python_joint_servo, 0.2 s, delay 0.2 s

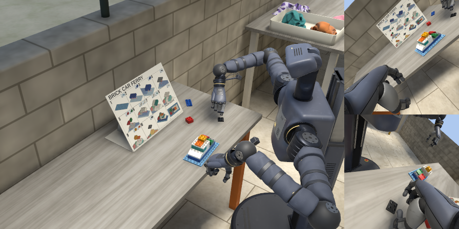R joints 91 88 -95 120 122 -69 -67, 356 -300 50, 0 1 -100, -2 100 1, 22, tips 16 21 106, 16 73 108, 7 44 74, -10 40 66, -22 39 59. L joints 103 92 -84 134 99 -67 8, 385 289 156, 1 -1 -100, -81 59 -1, 44, tips 15 -17 124, 23 -76 125, 7 -76 125, -10 -40 66, -21 -39 60. Torso joints 505. Base. Camera 472 1349 1177, 7 -82 -57, -100 -9 0
right.servo_j([1.587, 1.536, -1.663, 2.092, 2.137, -1.200, -1.171])
right.gripper.move(0.022)
right.move_thumb(0.016, 0.021, 0.106)
right.move_index(0.016, 0.073, 0.108)
right.move_middle(0.007, 0.044, 0.074)
right.move_ring(-0.010, 0.040, 0.066)
right.move_little(-0.022, 0.039, 0.059)
left.servo_j([1.799, 1.607, -1.462, 2.336, 1.720, -1.168, 0.135])
left.gripper.move(0.044)
left.move_thumb(0.015, -0.017, 0.124)
left.move_index(0.023, -0.076, 0.125)
left.move_middle(0.007, -0.076, 0.125)
left.move_ring(-0.010, -0.040, 0.066)
left.move_little(-0.021, -0.039, 0.060)
torso.move(0.505)
base.move(0.000, 0.000, 0.000)

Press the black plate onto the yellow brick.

right.servo_j([1.584, 1.535, -1.665, 2.091, 2.135, -1.198, -1.174])
right.move_index(0.016, 0.072, 0.107)
right.move_little(-0.021, 0.040, 0.060)
left.servo_j([1.893, 1.809, -1.517, 2.151, 1.909, -1.307, -0.314])
torso.move(0.507)
